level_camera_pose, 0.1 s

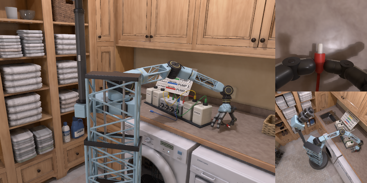R 715 675 1469, 0 94 -35, -98 -7 -19, 11, tips 0 -21 157, 30 94 176, 0 13 159, -30 107 170. Base. Camera 1669, 1 27 96, 100 -2 0
R679669617500594465402493481011t500500500i500500500m500500500r500500500 B500500500

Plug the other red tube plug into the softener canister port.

R679660617500594466402494481000t500505498i500499501m500490496r500492505
